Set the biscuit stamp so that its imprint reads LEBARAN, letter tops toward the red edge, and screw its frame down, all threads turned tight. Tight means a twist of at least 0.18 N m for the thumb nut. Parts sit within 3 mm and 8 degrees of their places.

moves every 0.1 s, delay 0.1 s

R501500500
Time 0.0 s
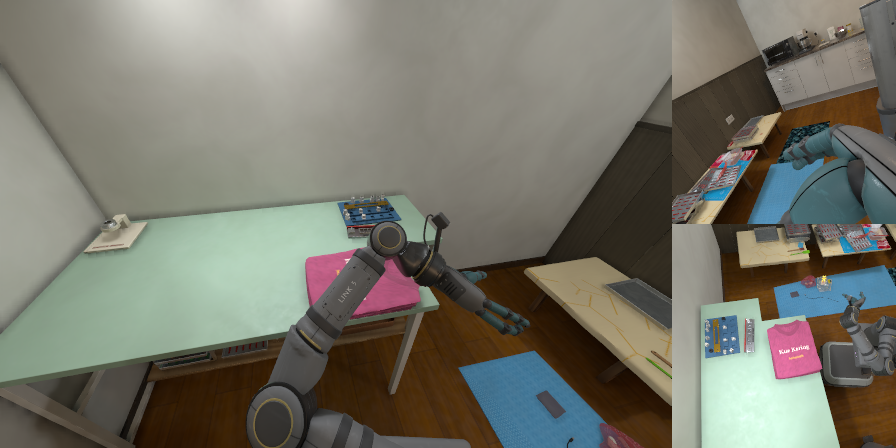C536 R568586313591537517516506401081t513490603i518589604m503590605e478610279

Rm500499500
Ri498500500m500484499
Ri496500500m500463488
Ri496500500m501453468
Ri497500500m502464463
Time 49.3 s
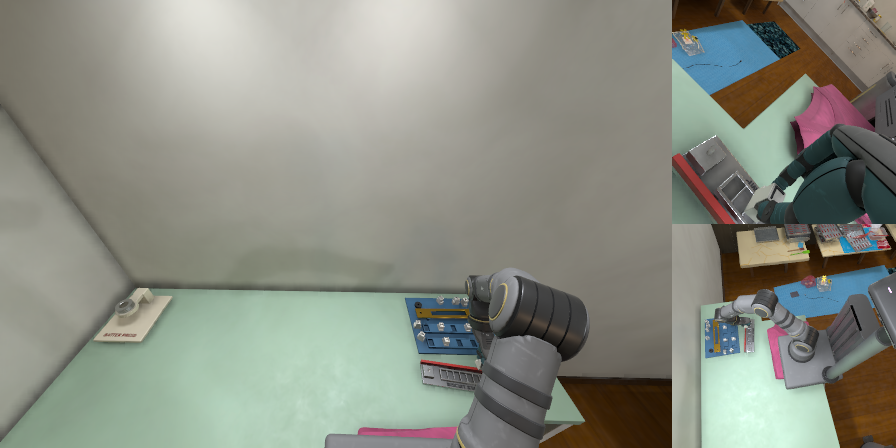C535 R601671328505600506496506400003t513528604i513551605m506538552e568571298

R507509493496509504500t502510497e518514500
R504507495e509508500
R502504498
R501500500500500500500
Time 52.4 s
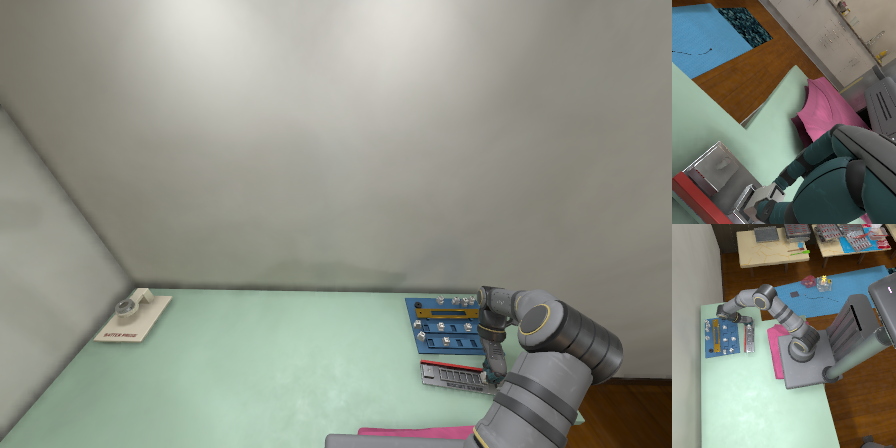C535 R606681324498600499486498401004t514528604i513551605m506538552e583584296

R500505500
R500505500
R500504500
R500503500
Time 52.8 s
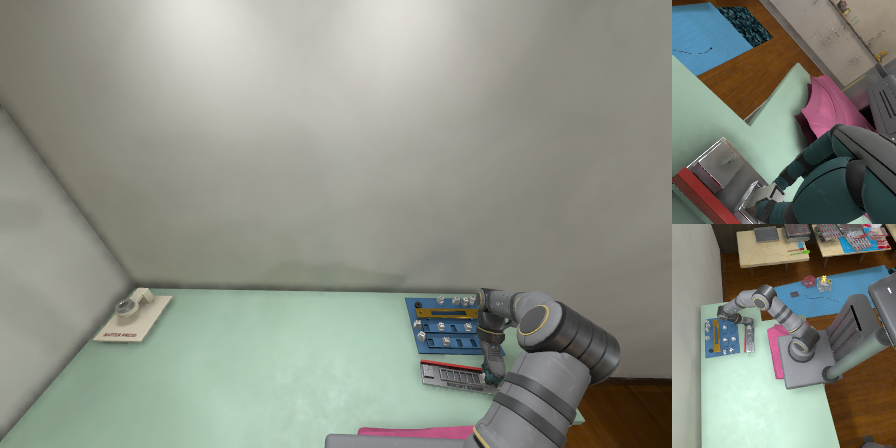C535 R606683324498600499486498401004t514528604i513551605m506538552e584585297

R500503500
hold
hold
hold
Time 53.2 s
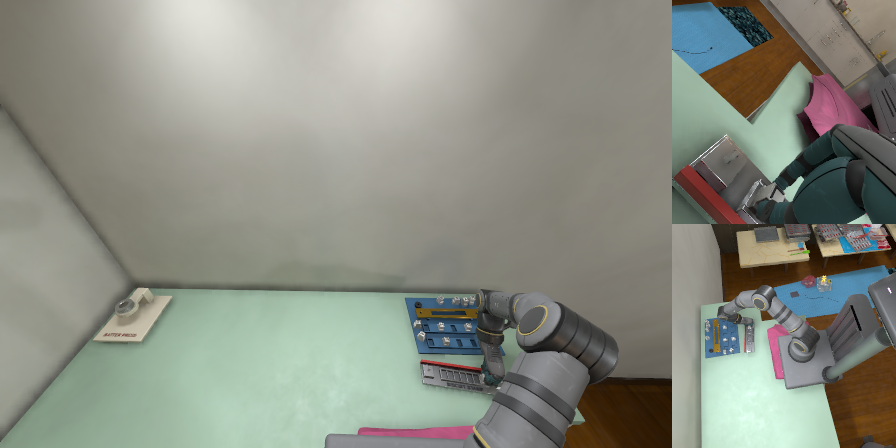C535 R606683324498600499486498401004t514528604i513551605m506538552e584585297

Rt500508498i501492498
Rt500503499i500497499
Rt500499500i500501500
Rt500499500i500501500
Rt500498500i500502500
Rt500498500i500502500
Rt500494500i500506500m500500502
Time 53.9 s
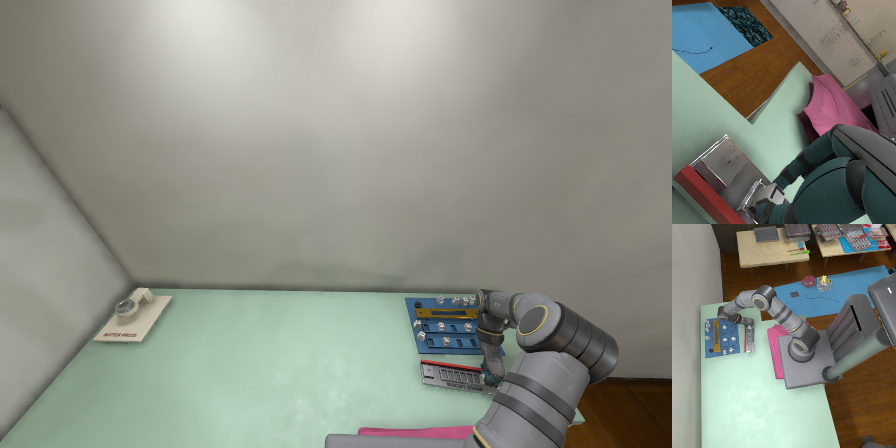C535 R606683324498600499486498401007t513525604i513553605m506538552e584585297

Rt500491500i500509500
Rm500498506
Rm500498506
Rm500499506
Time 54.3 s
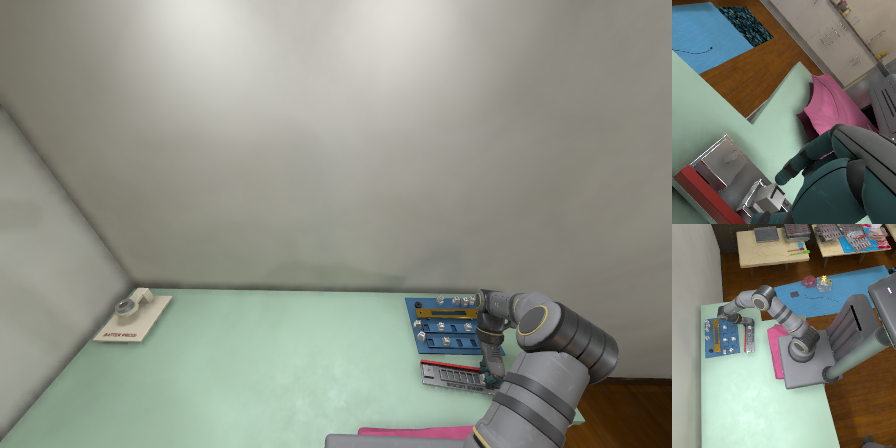C535 R606683324498600499486498401019t513517604i513562605m506536558e584585297

Rm499501504
hold
hold
R500498501500499500500m500500501
R500490501
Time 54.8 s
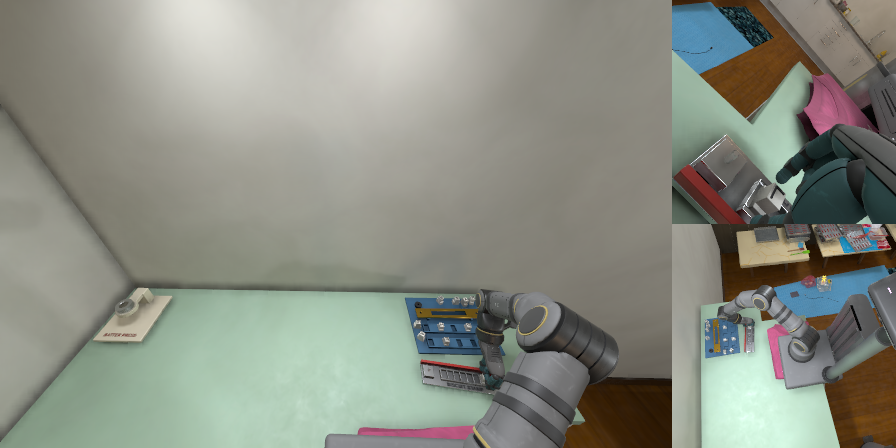C535 R606683324498600499487498401020t513517604i513562605m505537562e584585297

R499482501501497499500
R497479504504493496500
R495481508507487493500
R492485514508484491500
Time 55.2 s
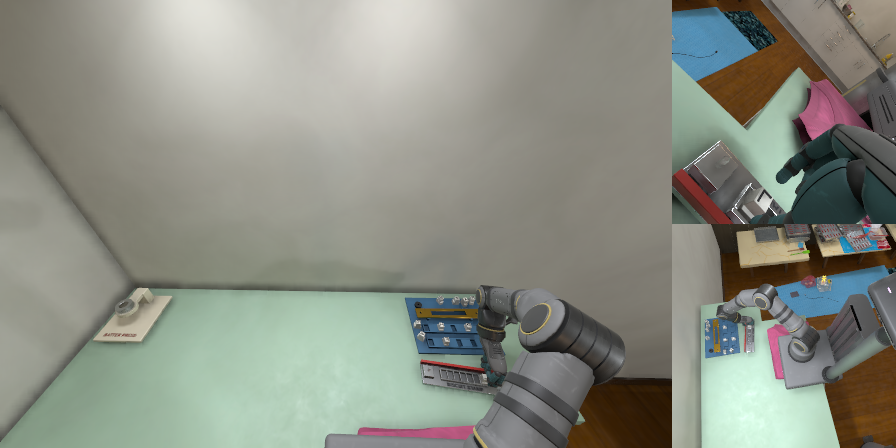C535 R605678324500600501491501400020t513517604i513562605m505536562e582581295

R491488519508483491500
R489491523508483491500
R489492525508483491500
R489493526508483491500
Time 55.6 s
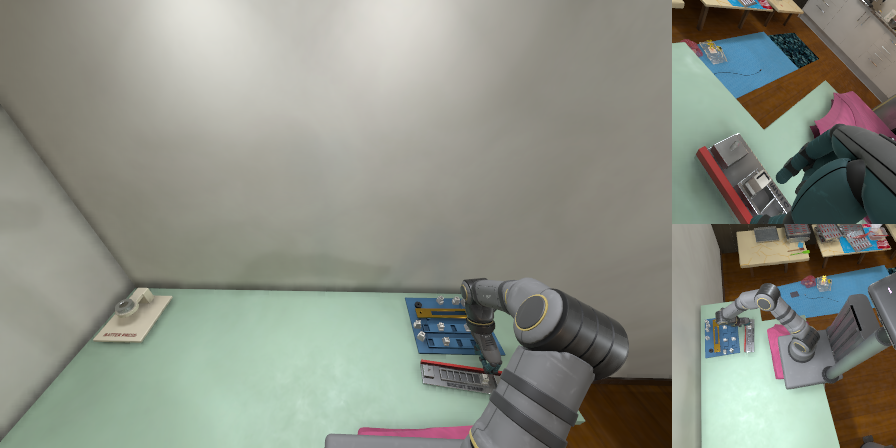C535 R603673331510599512513511401020t513517604i513562605m505536562e576573294

R489494526508483491500
R488495525508483490500
R487496525508483490500
R485497526508482490500
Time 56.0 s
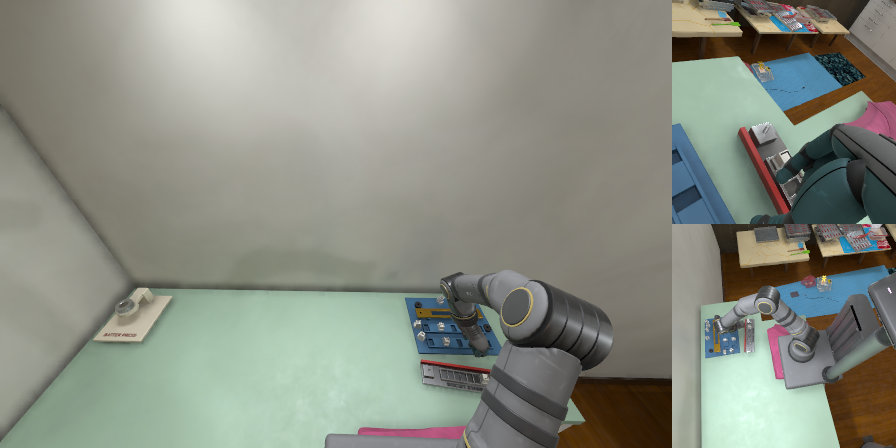C535 R598671342519594527539518410020t513517604i513562605m505536562e568569296

R483498526507482491500
R480498526504481493500
R478500526500481495500
R476502524495481497500
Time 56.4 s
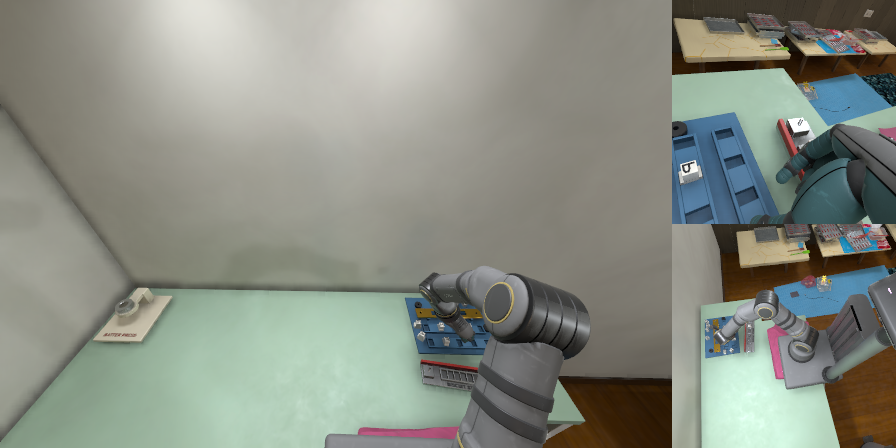C535 R593670351521590538559519421020t513517604i513562605m505536562e564569297

R476504521492482499500
R475505518489482501500
R476505516488483501500
R477506514488483501500
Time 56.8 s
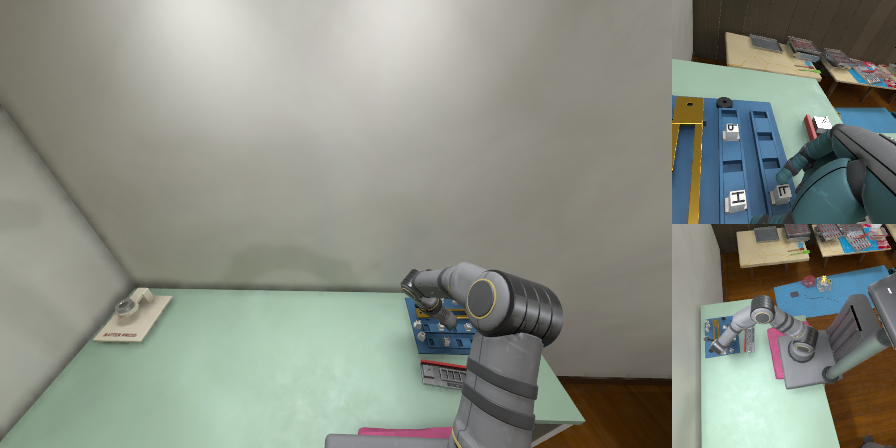C536 R583673357514593534577511437020t513517604i513562605m505536562e561573300

R479507513488483501500
R482507512488483501500
R485508510488483501500
R489509508488482501500
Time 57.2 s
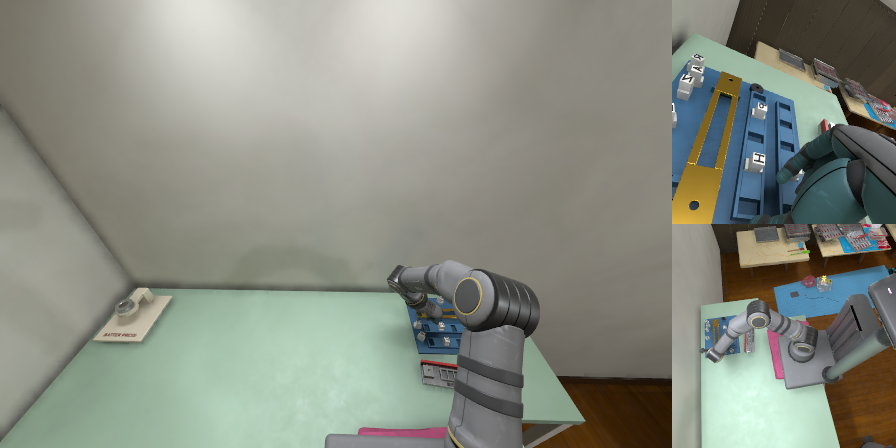C535 R575674364507598521589503454020t513517604i513562605m505536562e560576307

R493510506488482502500
R497510504489482502500
R499509502490484502500
R500505500493489502500
